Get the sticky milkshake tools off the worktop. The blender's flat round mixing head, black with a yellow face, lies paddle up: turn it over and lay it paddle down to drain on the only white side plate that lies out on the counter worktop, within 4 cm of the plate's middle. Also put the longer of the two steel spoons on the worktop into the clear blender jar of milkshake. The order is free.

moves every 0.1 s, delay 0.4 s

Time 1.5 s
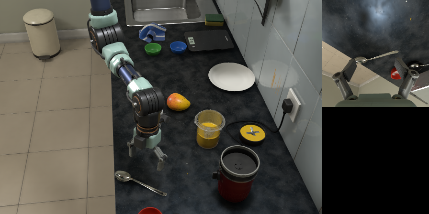C542 R492729440495599487583497445096e459662515

hold
R502495501
R505488503
R515482509498496500500
R527477517494490501500
R538478524491486501500
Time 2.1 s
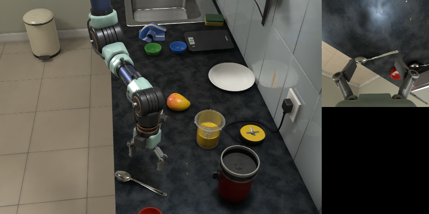C542 R492729440495599487583497445096e459662515

R544481528491484500500
R547484529491483500500
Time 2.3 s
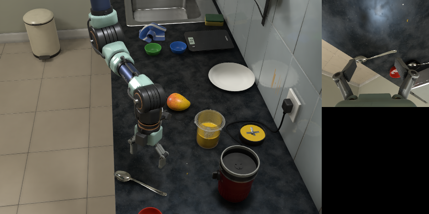C542 R494726441495599486584496445096e459662515

R549487530490483501500
R549490531490483501500
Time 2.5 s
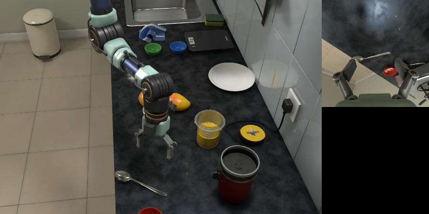C542 R501720446496598480588494453096e458662518

R549490531490482500500
R551491531490482500500
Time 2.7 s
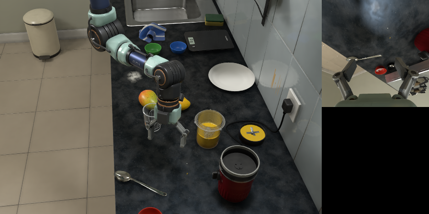C542 R511716452499596473593491465096e457663522

R550493531490482500500
R552494532490481500500
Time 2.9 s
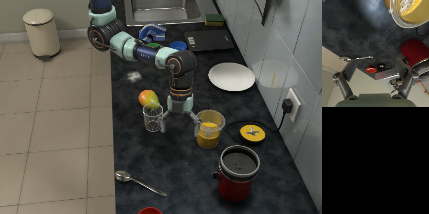C542 R521714458501594465597491478096e458663523

R551496532490482500500
R551497531490482500500
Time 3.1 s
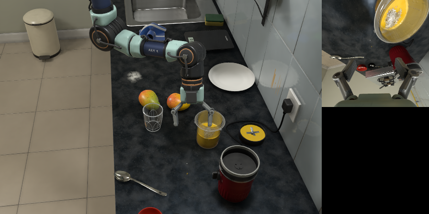C542 R532711465506591458599490492096e459663523

R551498532490482500500
R550500532490482500500
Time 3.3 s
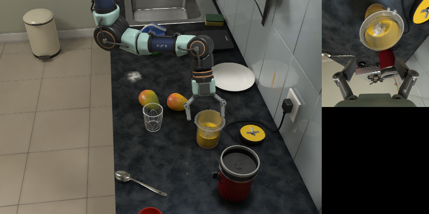C542 R543710472511587452599491506096e462662523

R551503532490482500500
R542507527492485500500
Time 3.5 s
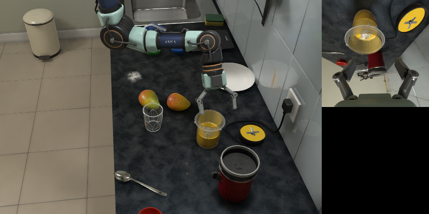C542 R554709479517583447598492520096e467662524

R529511519494489500500
R515510510497493499500
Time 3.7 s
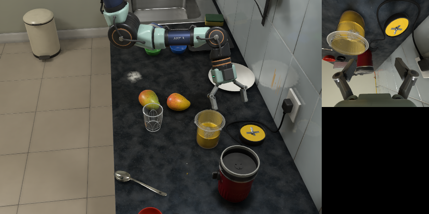C542 R565709486524579443594495533096e473661525

R506505504
R501501501
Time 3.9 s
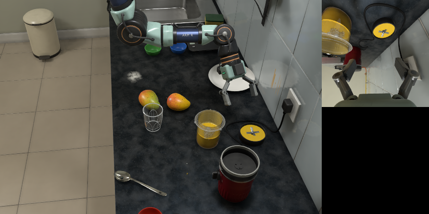C542 R575710493531575441589498545096e479659526

hold
hold
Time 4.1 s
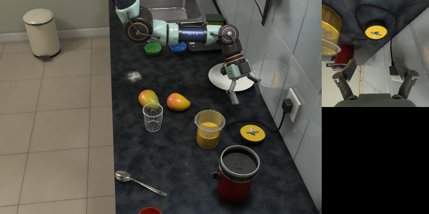C542 R580712496534572440586501550096e484657528

R500503500
R500509500e501508500
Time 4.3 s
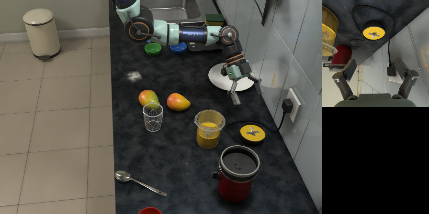C542 R581713497536572441586500552096e485657528

R500516500e501517500
R500522500e501521500
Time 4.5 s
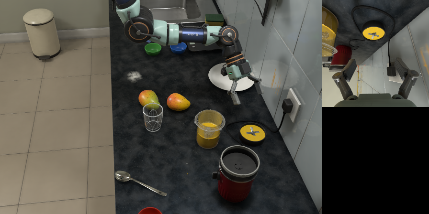C542 R581713497536572441586500552096e485657528

R500526500e502520500
R500522500e501519500
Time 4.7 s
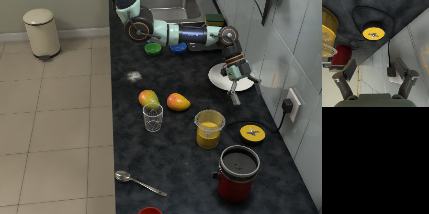C542 R581714497536572441585500552096e485657528

R500519500e500519500
R500518500e500519500
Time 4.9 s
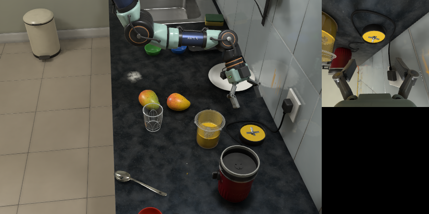C542 R581718497536572441586500552096e485660528

R500520500e500520500
R500520500e500520500
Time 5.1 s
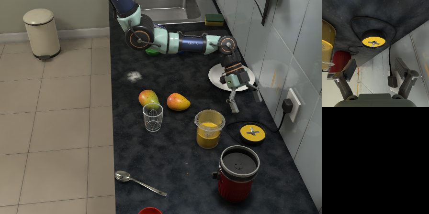C542 R581724497536572441586500552096e485665528

R500516500e500520500
R500507500e499516500
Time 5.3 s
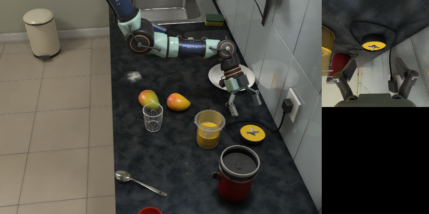C542 R581728497536572441585500552096e485669528

hold
hold
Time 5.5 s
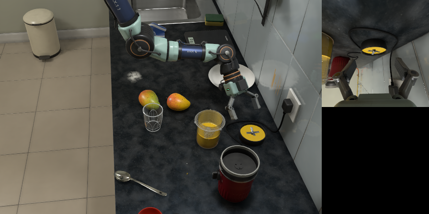C542 R581732497536572441585500552096e485673528

hold
hold
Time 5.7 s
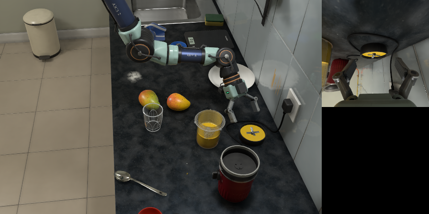C542 R581735497536572441585500552096e485677528

R502509495
R504517489
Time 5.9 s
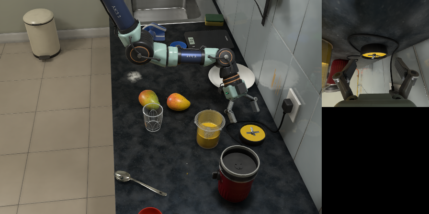C542 R581735497536572441585500552096e485680528

R505521486500500501500
R506521486
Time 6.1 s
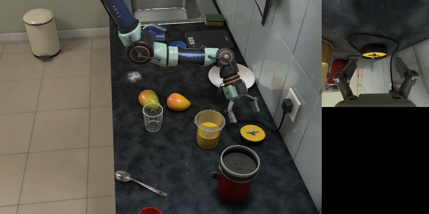C542 R581735497536572441586500552096e485679528

R506513488
R505505491
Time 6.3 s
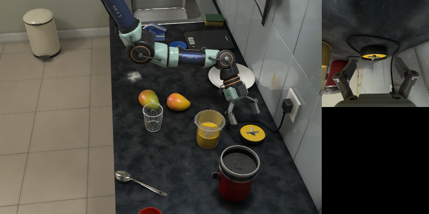C542 R582738495536572441586500552096e485679528

R503501494
R503500495
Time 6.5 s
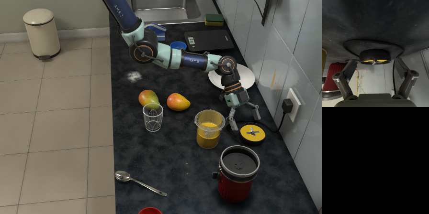C542 R583742492535572441586501552096e488678527

hold
hold
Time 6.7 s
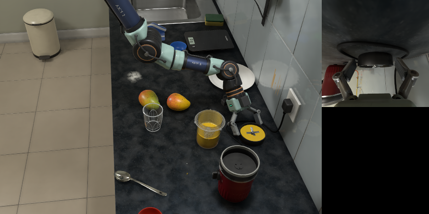C542 R584745489535572441586501552096e491676526

R500500500500500500492
hold
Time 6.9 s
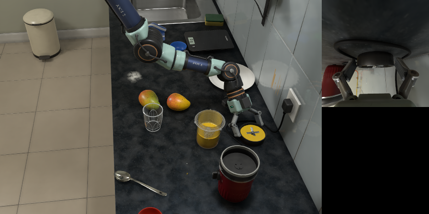C542 R585745488536572441585500552096e492676525

hold
hold
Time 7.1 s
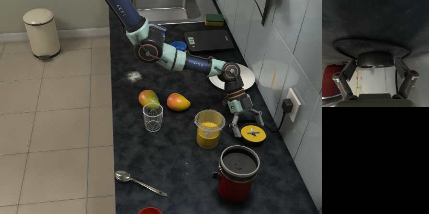C542 R585745488536572441585500552096e493676525

R500500500500500500504
hold
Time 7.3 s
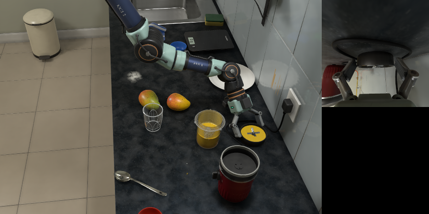C542 R585745488536572441585500552096e493676525

hold
hold
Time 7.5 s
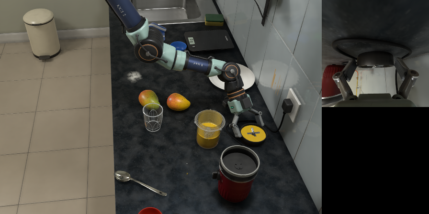C542 R585745488536572441585500552095e493676525

hold
R500495500
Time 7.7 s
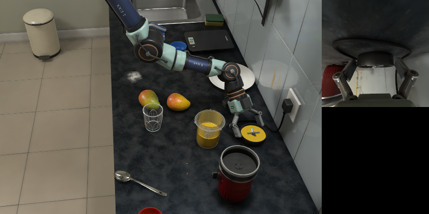C542 R585745488536572441585500552095e493676525

R499488500
R494481503501500499500
R489477508503501497500
R487479519511504492500
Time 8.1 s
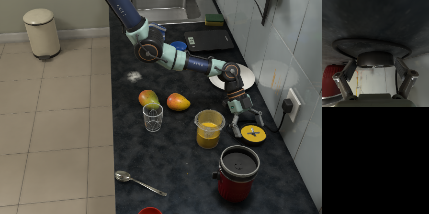C542 R585745488536572441585500552095e493676525

R489480529520506487500
R491483535524507486500
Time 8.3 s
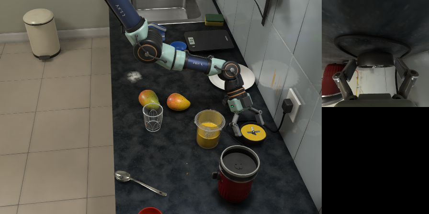C542 R585742488536573441585500552095e492676525

R494485539525508486500
R497487540526509487500
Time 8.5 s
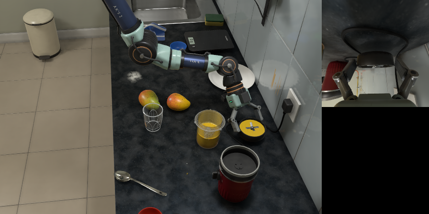C542 R583737489537573443586497552095e486679526

R498489541527509487500
R500490541527509488500
